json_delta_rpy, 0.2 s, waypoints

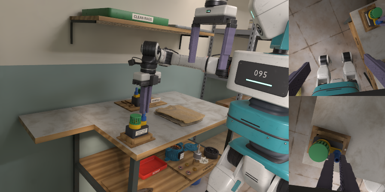R 452 -279 129, 0 0 -100, -92 -39 0, 13. L 369 -51 371, 0 0 -100, 0 -100 0, 128. Base. Camera 862 453 431, -47 -84 -27, -88 46 9

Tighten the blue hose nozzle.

{"right": {"position": {"x": 0.1, "y": -0.1, "z": 0.4}, "rotation": {"roll": 0.0, "pitch": 0.0, "yaw": -27.4}, "grip": 0.00}, "left": {"position": {"x": 0.0, "y": -0.7, "z": -0.3}}}
